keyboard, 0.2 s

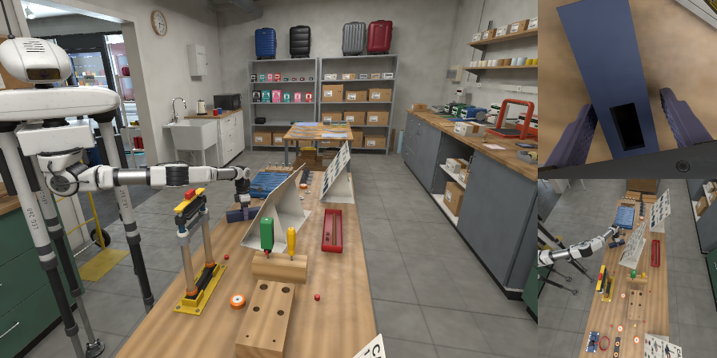R -141 661 1264, 0 100 -2, 28 -2 -96, 64. Base. Camera 685, -1 35 94, 100 3 0

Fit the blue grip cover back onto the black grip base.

> x40
